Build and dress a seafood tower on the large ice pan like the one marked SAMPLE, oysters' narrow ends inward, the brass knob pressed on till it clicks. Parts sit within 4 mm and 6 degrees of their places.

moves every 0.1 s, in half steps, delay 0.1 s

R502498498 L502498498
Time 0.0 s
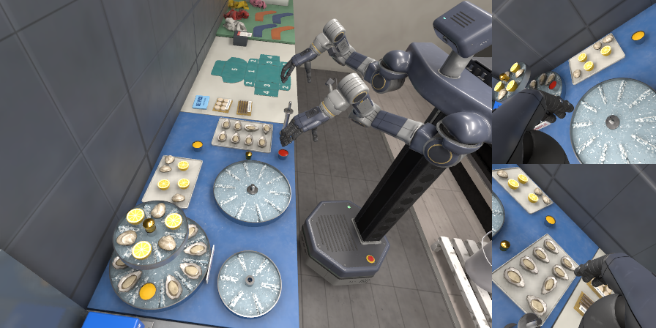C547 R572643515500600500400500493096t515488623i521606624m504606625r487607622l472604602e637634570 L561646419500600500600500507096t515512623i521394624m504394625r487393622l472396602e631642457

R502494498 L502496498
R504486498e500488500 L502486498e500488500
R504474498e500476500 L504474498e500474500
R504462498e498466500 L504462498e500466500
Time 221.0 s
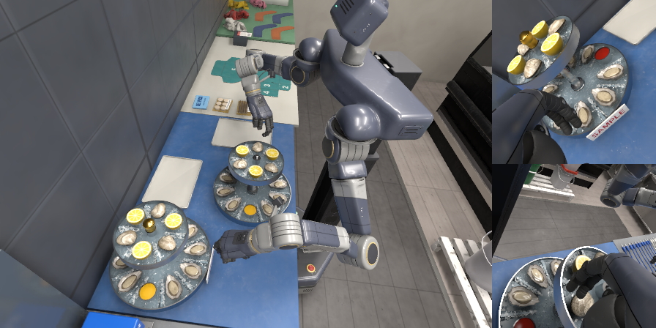C547 R530662451500600499554499416043t515518624i524576625m506577625r490540566l479539560e528636543 L508677329500600500597500474043t515482624i524424625m506424626r490460566l479461559e595670329

R479574551502492500500l500500499e555538519
R486586539502494500500e549540509
R490592529502494502500e542538503
R491594525500496502500e540536500
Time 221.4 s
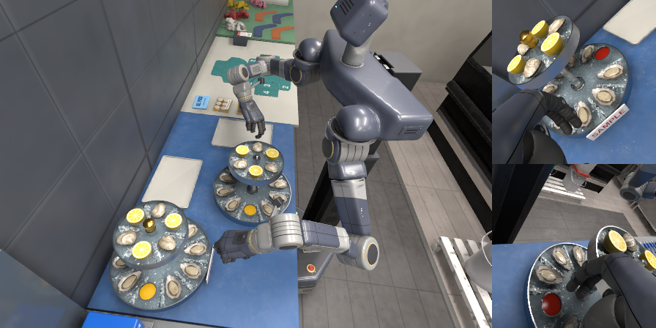C547 R525678463501600500559499419044t515517624i524576625m506577625r490540566l478539560e541645547 L508677329500600500597500475043t514482624i524424625m506424626r490460566l479461559e595670328

R491592523500496500500e536532498
R493582520e528526496
R495568516500498502500e520518497
R497546512500498502500
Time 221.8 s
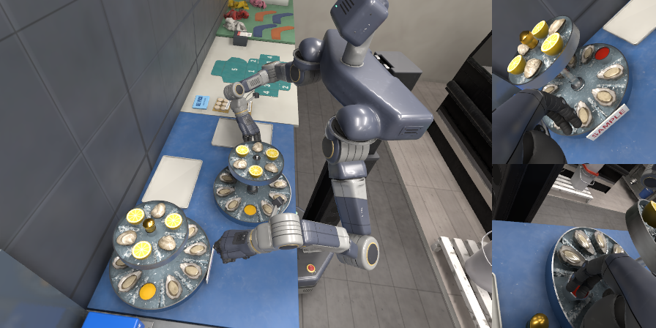C547 R523699468501600500562499421044t515517624i524576625m506577625r490540566l478539559e549652547 L508677329500600500597500474043t515482624i524424625m506424626r490460566l479461559e595669329

R498526508
R500512504
hold
hold
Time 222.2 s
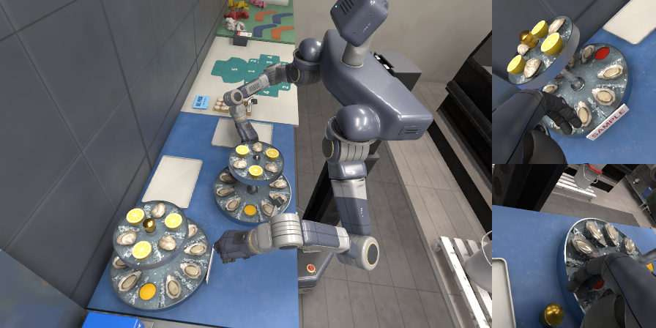C547 R522706470500600500562500422044t515517624i524576625m506577625r490540566l478539559e551654547 L508677329500600500597500475043t514482624i524424625m506424626r490460566l479461559e595670329

hold
hold
hold
R502498498
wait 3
R504522502
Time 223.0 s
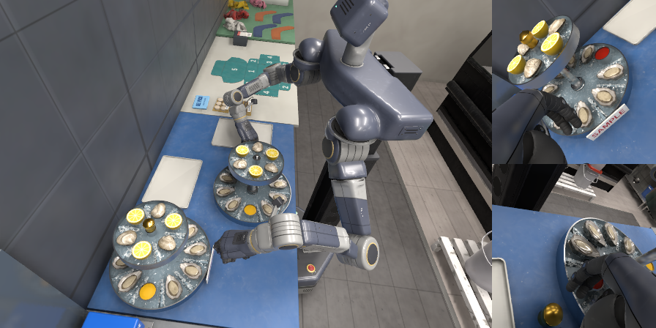C547 R522706469500600500562500422044t515517624i524576625m506577625r490540566l478539559e551654547 L508677329500600500597500475043t514482624i524424625m506424626r490460566l479461559e595670329

R506544502
R506544502
R502536502
R502526500
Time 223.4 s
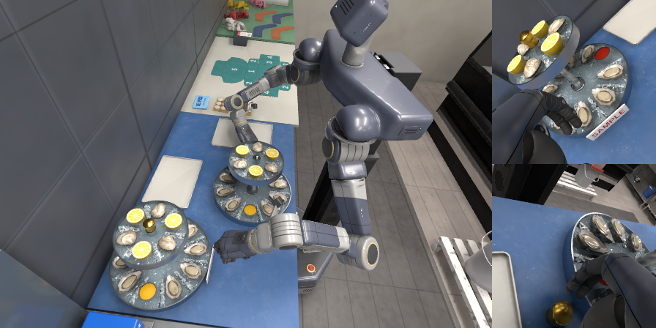C547 R523712470500600500562500422044t515517624i524576625m506577625r490540566l478539559e553657545 L508677329500600500597500475043t514482624i524424625m506424626r490460566l479461559e595670329

R502516500t500504500i500496500m501496500
R502508502t500505500i500495500m501495500
R502504502t500505500m500495500
R502502500t500505500i500496500m500495500
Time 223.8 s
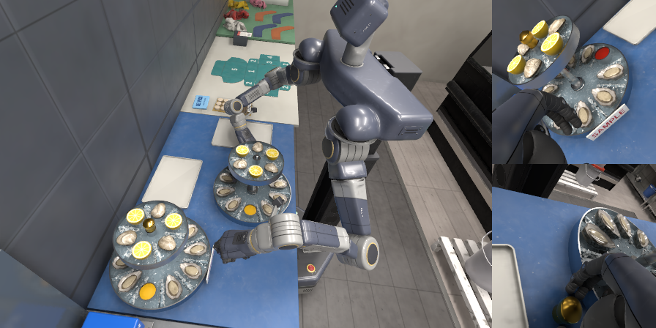C547 R523717470500600500562500422038t515520624i524573625m507573625r490540566l478539559e554659545 L508677329500600500597500475043t514482624i524424625m506424626r490460566l479461559e595670329

R502502500t500504500i500496500m500495500
Rt500504500i500496500m500495500
R502502500t499500500i500496500m500495500
Rt500499500i500496500m499500500
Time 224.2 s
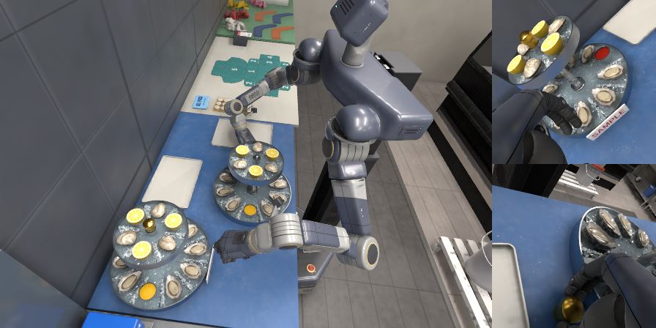C547 R523718470500600500562500422029t515524625i524569625m507568625r490540566l478539559e554659545 L508677329500600500597500475043t515482624i524424625m506424626r490460566l479461559e595670329

R500502502i500495500m500501500
R500502502t500502500i499500500m500499500
Rt500508499i499499500m500496499r500500499
Rt501511498i499498499m500494498r500500497l501500497
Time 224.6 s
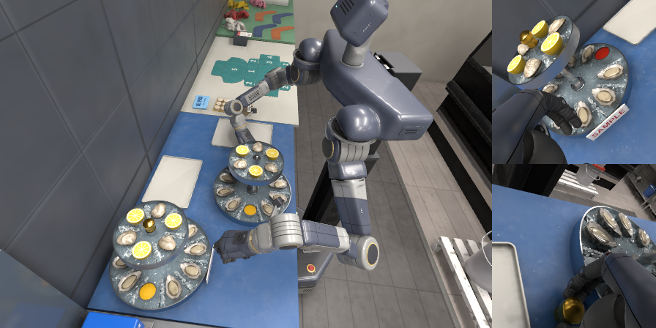C547 R523718470500600500562500422028t515523625i524565626m506567626r490540566l478539559e554659544 L508677329500600500597500475043t515482624i524424625m506424626r490460566l479461559e595670329

Rt501508498i500497499m500496498
R502498500t500509498i500495499m500495498r500500497
R502490500i500495499m500494498r500500497l501501498
R502482500t500510498i499495499r500500497l501501498
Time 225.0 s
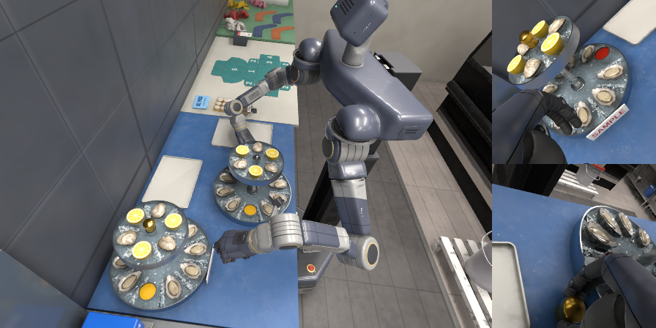C547 R523718470500600500562500422024t515526624i524565625m506565625r490540563l479539557e554659544 L508677329500600500597500475043t514482624i524424625m506424626r490460566l479461559e595670329

R502466500t500511497m500493498r500500497l500500498
R502448500i499495498r500500497l500500498
R502430496t501513497i499494498l500500498e483474511
R503418490500502500500t501514496m499492497r500501498l500501498e477470509
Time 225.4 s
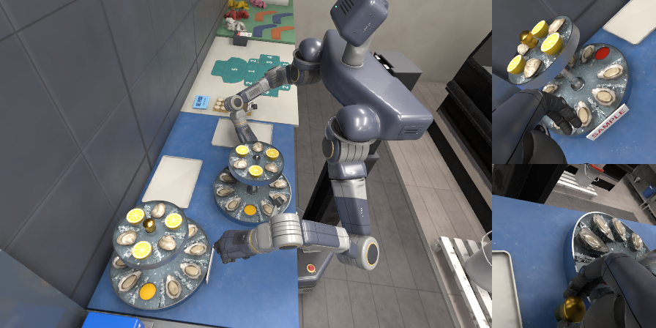C547 R523713469500600500562500422023t515526624i523564625m507565625r490540560l479540554e553657546 L508677329500600500597500475043t514482624i524424625m506424626r490460566l479461559e595670329

R503408486500506500500r500501498e472472506
R503402482500506500500t501514497l500501499e466472504
R505400478500506500500i499494498r500501499l500501499e458468499
R504400474500508500500e454464497
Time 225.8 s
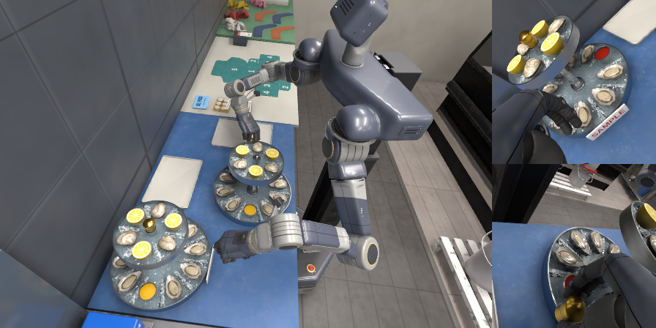C547 R523691466499600500560500420023t515527624i523564625m506565625r490541557l478541552e547650547 L508678329500600500597500475043t515482624i524424625m506424626r490460566l479461559e595670328

R504402470500510498500e447460493
R504408464500510498500r499501499e443456489
R503420450500514500500e437454480
R504432434498520500500e434456470
